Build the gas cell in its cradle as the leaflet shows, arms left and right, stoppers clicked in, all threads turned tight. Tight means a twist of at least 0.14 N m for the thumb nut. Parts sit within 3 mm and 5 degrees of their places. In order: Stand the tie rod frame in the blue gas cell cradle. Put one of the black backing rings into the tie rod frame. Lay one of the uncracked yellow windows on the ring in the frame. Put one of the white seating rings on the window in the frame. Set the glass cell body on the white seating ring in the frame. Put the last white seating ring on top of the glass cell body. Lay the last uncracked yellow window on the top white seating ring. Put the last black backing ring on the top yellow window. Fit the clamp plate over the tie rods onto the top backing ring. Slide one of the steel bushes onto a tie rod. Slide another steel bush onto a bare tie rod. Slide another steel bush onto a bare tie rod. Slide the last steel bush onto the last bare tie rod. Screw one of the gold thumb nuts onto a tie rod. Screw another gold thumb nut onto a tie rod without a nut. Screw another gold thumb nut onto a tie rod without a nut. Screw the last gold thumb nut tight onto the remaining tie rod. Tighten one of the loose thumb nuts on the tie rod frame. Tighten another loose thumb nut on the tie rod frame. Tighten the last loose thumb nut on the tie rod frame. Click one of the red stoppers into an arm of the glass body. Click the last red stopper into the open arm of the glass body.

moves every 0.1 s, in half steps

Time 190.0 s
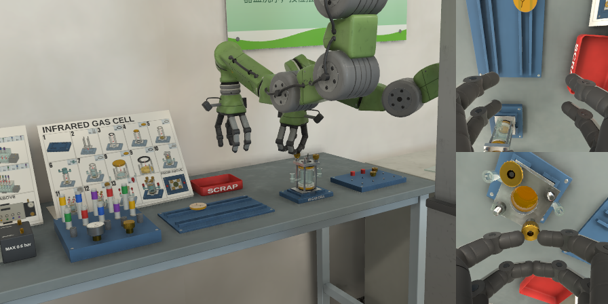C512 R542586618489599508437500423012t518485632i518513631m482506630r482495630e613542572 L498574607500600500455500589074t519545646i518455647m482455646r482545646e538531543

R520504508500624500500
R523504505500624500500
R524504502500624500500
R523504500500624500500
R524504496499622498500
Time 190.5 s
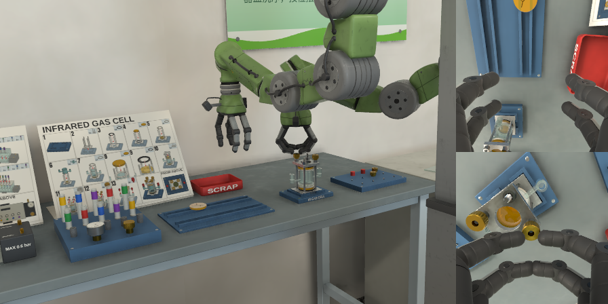C512 R547586620502599513402499522012t518486631i518514631m482506630r482495630e610543572 L498574607500600500455500589074t519545646i518455647m482455646r482545646e538531543

R522504490499622498500
R519502487499622498500
R516502484500622500500
R513502483502624499500
R509500482499614498500
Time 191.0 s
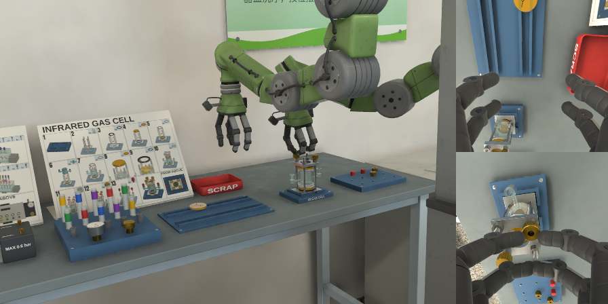C512 R551586616513599504475499597012t518486631i518514631m482506630r482495630e607542574 L499574607500600500455499589074t519545646i518455647m482455646r482545646e538531543

R504500488499574498500
R502502495500530500500
hold
hold
R503500501t500507495i500489494m500492495r500508495
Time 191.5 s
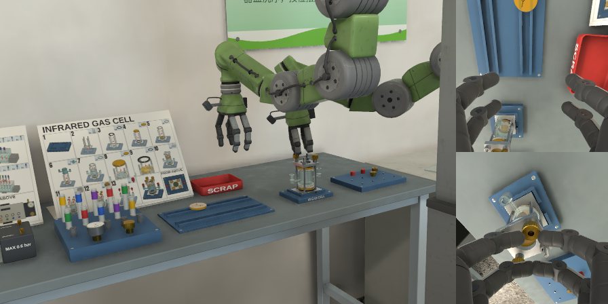C512 R551586615513599501498500600012t518486631i518514631m482506630r482495630e607542575 L499574607500600500455500589074t519545646i518455647m482455646r482545646e538531543

R503498501499490498500t500502499i500496499m500497499r500503499
R501498508499448498500t500499500i500501500m500501500r500499500
R500498513500404500500t500499500i500502500
R496498514501380502500t500498500i500503500m500502500r500498500
R494498513501376502500t500497500i500503500m500502500r500498500
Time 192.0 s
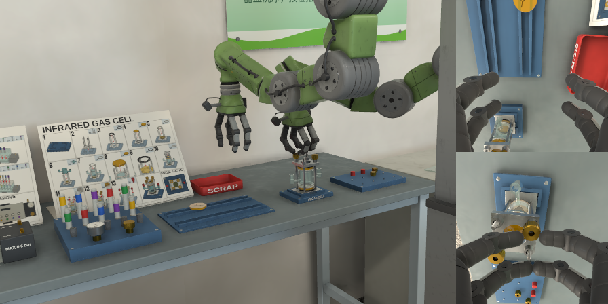C512 R550586618510599508436500577016t518484632i518516631m482508630r482493630e608543574 L498574607500600500455500589074t519545646i518455647m482455646r482545646e538531543

R491498510502374499500i500504500m500507500r500492500
R487498507502374499500t500500499i500501500m500507500r500492500
R484500503500376500500i500499500
R484498502501376502500m500503501
R486498496501376502500r500498501
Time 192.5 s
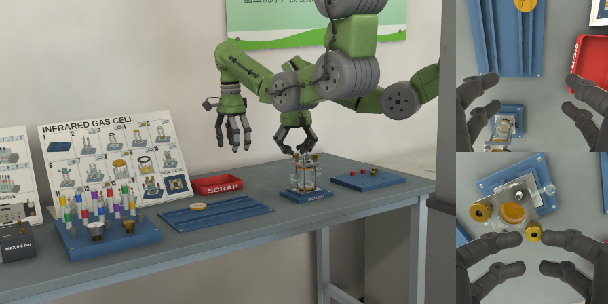C512 R545586620496599513403500476018t518483631i518517631m482515630r482485630e611544572 L498574607500600500455500589074t519545646i518455647m482455646r482545646e538531543

R487498492500376500500
R490498489500376500500
R493498486500376500500i500499499
R496500482500376500500
R498500482500376500500
